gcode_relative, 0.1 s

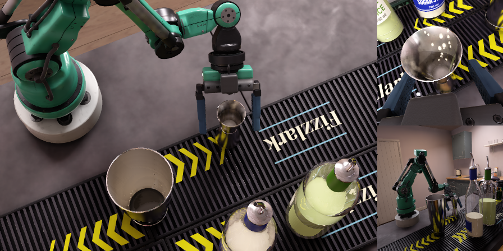R 293 49 65, 34 -73 -60, -91 -42 0, 76. Camera 365 -300 1026, -13 32 -94, 93 37 -1

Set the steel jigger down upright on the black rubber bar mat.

G91 G1 X-2.3 Y7.0 Z7.6
